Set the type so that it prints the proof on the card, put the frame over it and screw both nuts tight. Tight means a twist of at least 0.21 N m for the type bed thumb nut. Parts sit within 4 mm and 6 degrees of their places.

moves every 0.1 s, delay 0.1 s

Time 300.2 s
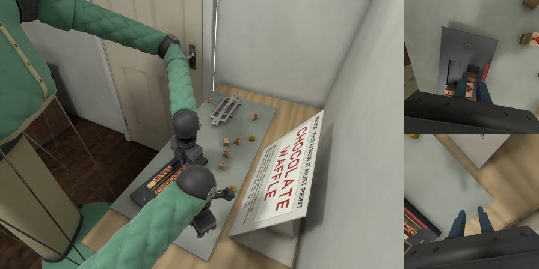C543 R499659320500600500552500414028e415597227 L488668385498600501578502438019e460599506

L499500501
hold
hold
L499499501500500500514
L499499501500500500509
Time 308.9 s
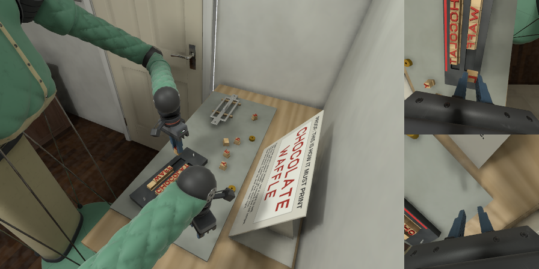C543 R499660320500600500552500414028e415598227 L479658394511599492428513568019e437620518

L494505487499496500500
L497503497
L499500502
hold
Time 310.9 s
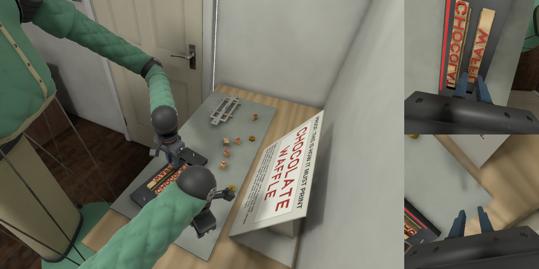C543 R499659320500600500552500414028e415598227 L476668386504600497421505562019e436628508

L499502500
hold
hold
hold
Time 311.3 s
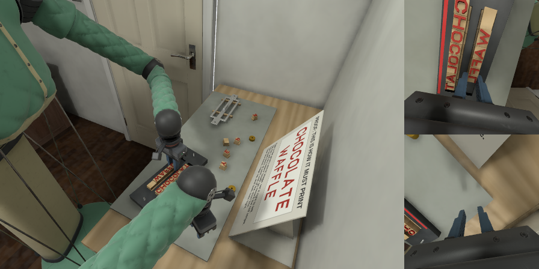C543 R499659320500600500552500414028e415598227 L475669386500600500421500562019e439627506

hold
L500500502
hold
hold
hold
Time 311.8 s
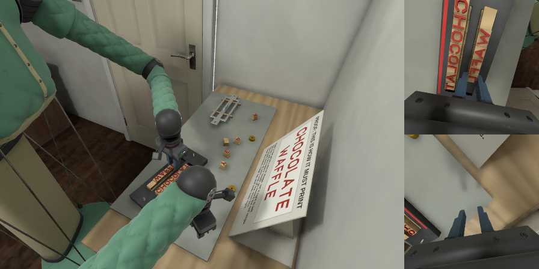C543 R499659320500600500552500414028e415598227 L476669386500600500421500562019e439627506

L499500501500500500514
L499500501500500500509
hold
L499499501
hold
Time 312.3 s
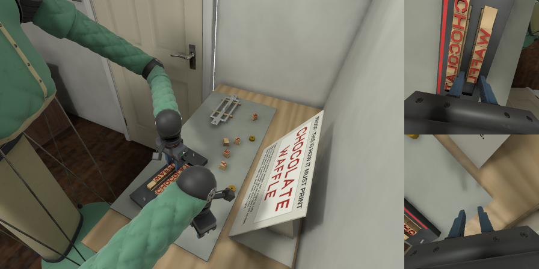C543 R499660320500600500552500414028e415598227 L476669386500600500421500562029e438627506

hold
L499498501
L499495501
L499490502
L500482502500501500500
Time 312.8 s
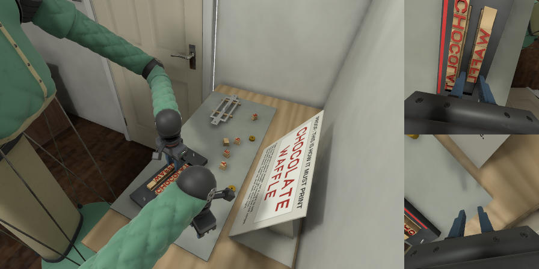C543 R499659320500600500552500414028e415598227 L476668386500600500421500562028e439627506

L503476505500503500500
R500498504 L513480513500508500500
R502498510500499500500 L523488523500515500500
R506499523500498500500 L535494534500522500500
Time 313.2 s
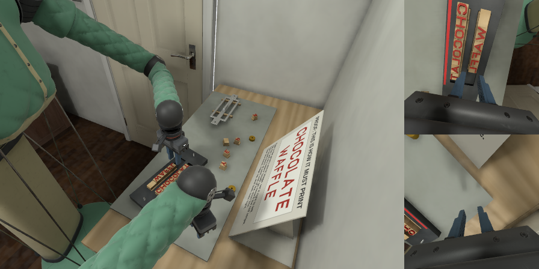C543 R499659320500600500552500414028e415598227 L477661387500600500424500565028e441623508

R511499537499497500500 L544498542500527500500e510467527
R516498550499496500500 L548499545500530500500e510465526
R518497557500495499500 L548498545500531500500
R518498561500495499500 L549498546500531500500
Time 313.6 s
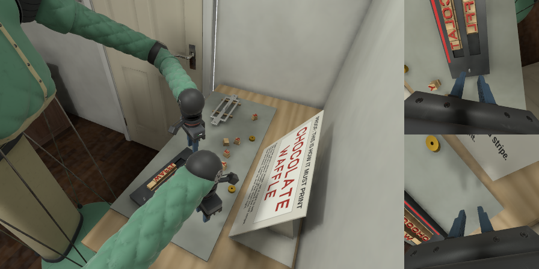C543 R504659335499600500555500417028e425602237 L496660404500600500455499589028e444610520

R518498560500495499500 L547498546500531500500
R518498561500495500500 L547498546500531500500
R518498561500495500500 L549497545499531499500
R519498561500494499500 L549498546500531499500
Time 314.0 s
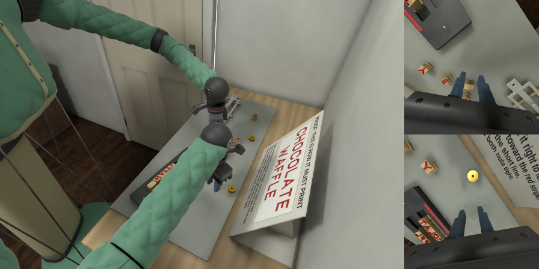C543 R513660361500600500561500421028e440607257 L517660424499600500500500600028e446599528

R518498559500494499500 L548498545500531499500e511480501
R518498559501495500500 L548498544500531500500
R518499558501495500500 L549497545500532499500
R516501550500496499500 L547498543500531499500
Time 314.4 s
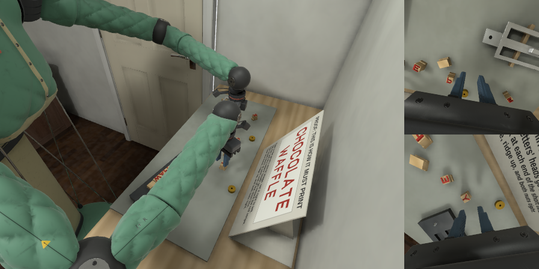C543 R522660388499600500568500426028e454608281 L540660444499600500545501589028e448589532

R513502543500497499500 L548497543501531499500
R508504527501498499500 L542500538501528499500
R503504512 L535502532501523499500
R500503501 L523504520500515499500
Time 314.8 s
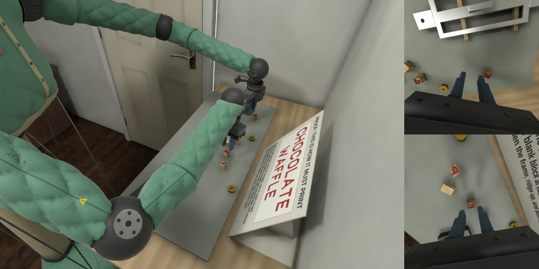C543 R528661405499600499571500430028e461607298 L558660461500600500576501565028e453584529

L511504509500508499500
L502504503
R498498499500499500500 L498501499501501500500e508501489
hold
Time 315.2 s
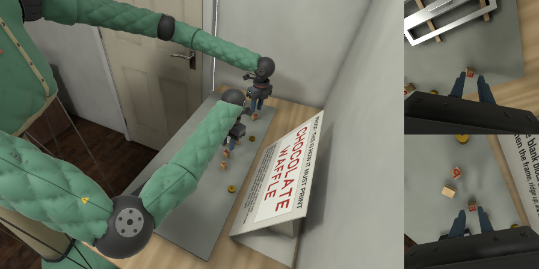C543 R528662407500600500571500430028e461607299 L567663469500600499588500548028e455584527

hold
hold
hold
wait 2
L499497498
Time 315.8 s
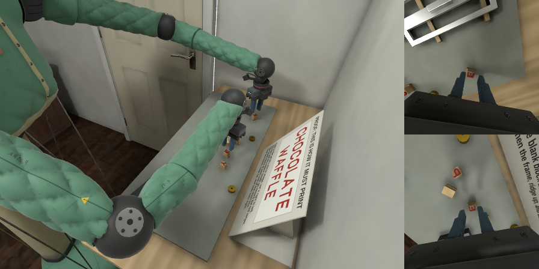C543 R528662407500600500572500431028e461607299 L567663469500600500588500548028e455583527

R499499497 L499497497
hold
hold
hold
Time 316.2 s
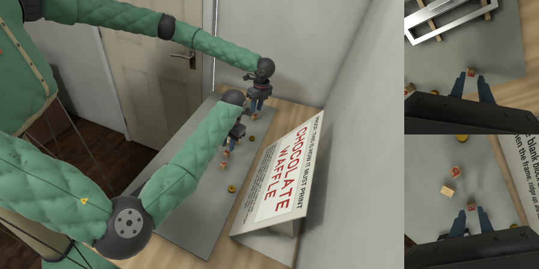C543 R528663406500600500572500431028e461607298 L567663468500600500588500548028e456583527

R499501499
R500506499500501500500
R500515499
R499520499
R498518499
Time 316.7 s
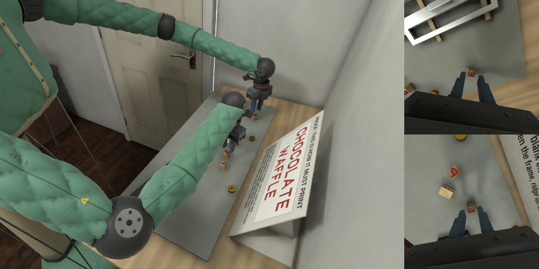C543 R529666406500600500571500430028e460609299 L567663468500600500588500548028e456583527

R499510499500500500485
R499503500
hold
hold
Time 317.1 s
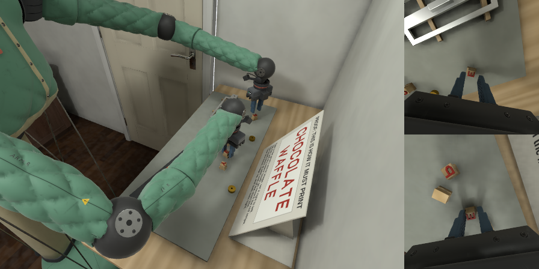C543 R529672406499600500571500430019e459610300 L567663468500600500588500548028e456583527

hold
R499498499500500499493
R499498499500500499504
hold
hold
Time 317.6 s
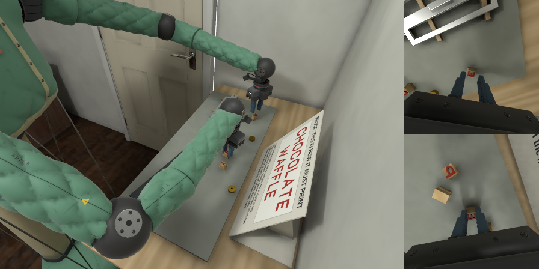C543 R529672406500600500571500430019e459610300 L567663468500600500588500548028e456583527

hold
hold
R499499499
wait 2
R499496499
R499491499
R499481499e503497506
R497473499
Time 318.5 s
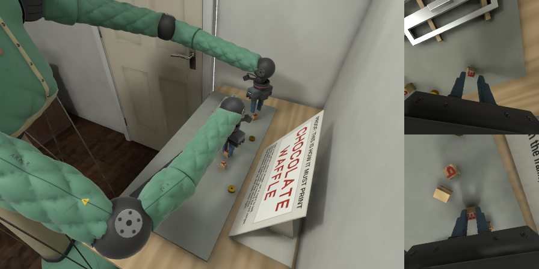C543 R529670406500600500571499430019e459610299 L567663468500600500588500548028e456583527

R492471497
R485473494499499499500 L498498499
R471482489498498498500
R457490485498497498500
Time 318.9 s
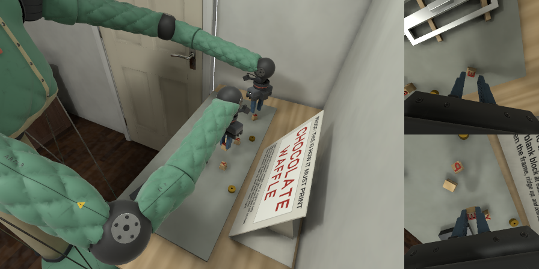C543 R524658404502600499572498431019e460607296 L567663468500600500588500548028e455583527

R445496482497496497500
R442498481497496497500
R439500480497496497500e482511475
R441500480496497497500
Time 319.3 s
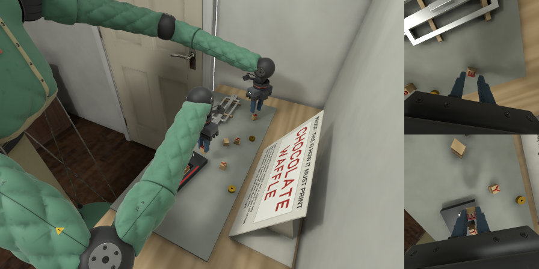C543 R501657397507600495575491435019e454609283 L567662468500600500588500548028e455583527

R447501482496497498500
R456503485497497498500
R471505490
R484506494
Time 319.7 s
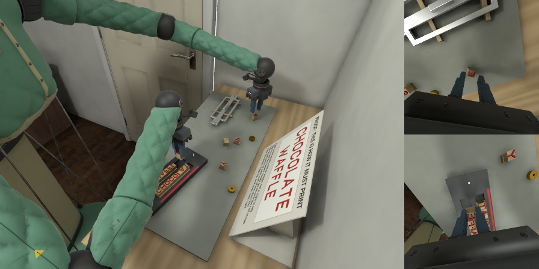C543 R480658390512599491578485439019e447612273 L567662468500600500588500548028e456583527

R495504498
R499501500
hold
hold
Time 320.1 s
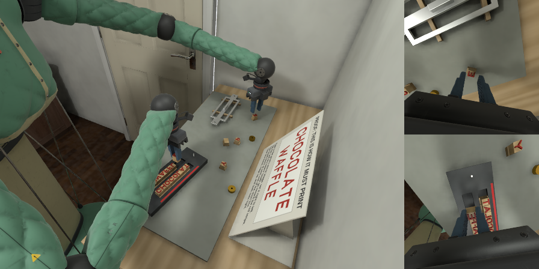C543 R478660390511599491578486439019e445614272 L567663468500600500588500548028e456583527

hold
R499502499
R499506498
R499510498
R499512499
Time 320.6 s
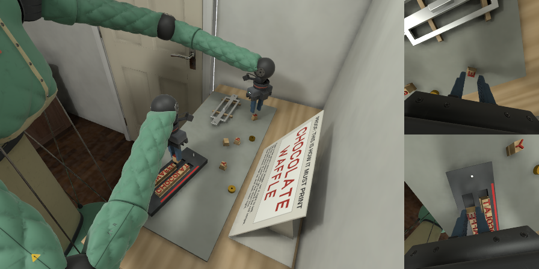C543 R478661390511599491578486439019e445614272 L567663468500600500588500548028e456583527

R499510500
R498508500
R497504500
R496501500
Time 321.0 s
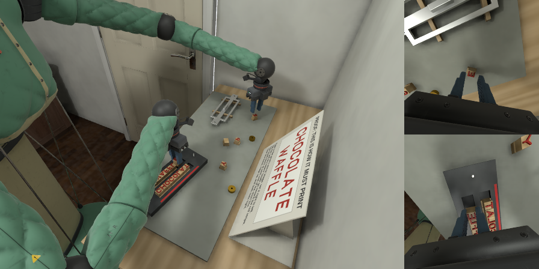C543 R479666390511599491578486439019e444615272 L567663468500600500588500548028e456583527

R496500499503500504500
R498502498506500508500
R498504497507500508500
R499505497505500506500
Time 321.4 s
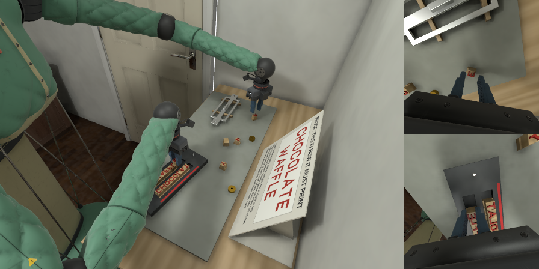C543 R478667390506600495578492438019e442616271 L567663468500600500588500548028e456583527

R499503498503500503500
hold
hold
hold
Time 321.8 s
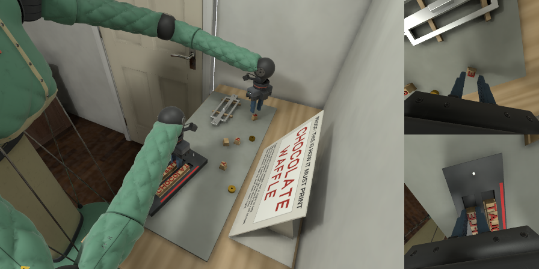C543 R478669389500600500579500438019e440617269 L567662468500600500588500548028e455583527

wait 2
L498501499500502500500
L498506500500503500500
L498514500
L499519500500501499500
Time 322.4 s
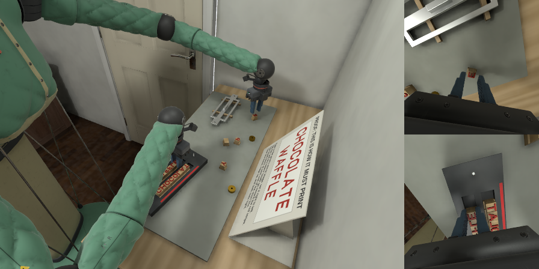C543 R478669389500600500579500438019e440617269 L567664468500600500589500546028e455584526

L499517499
R499499499500500500514 L499510498500501500485
R499499499500500500509
L498499499
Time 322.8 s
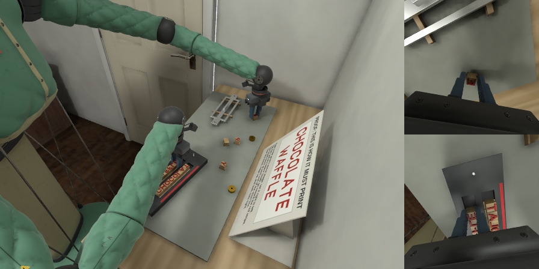C543 R478669389500600500579500438019e440617269 L567671469500600500589500545028e455587525

hold
hold
L499499500500500500493
L499499500500500500504
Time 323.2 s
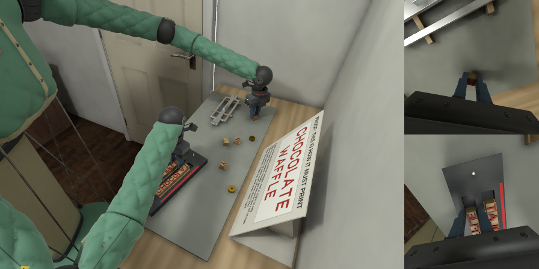C543 R478669389500600500579500438028e440617269 L566672468500600500589500545019e455587525

hold
L499499499
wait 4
R498494499 L499496499
R499489499 L499491499
